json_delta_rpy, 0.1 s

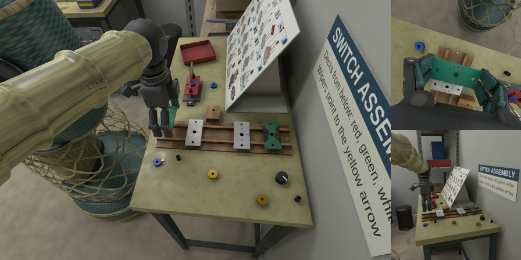R 497 -178 69, 0 0 -100, 5 100 0, 93. Camera 642 -550 521, -11 59 -80, 99 7 -8

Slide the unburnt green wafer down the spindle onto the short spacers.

{"arm": {"position": {"x": 5.2, "y": 17.3, "z": 13.4}, "grip": 0.80}}
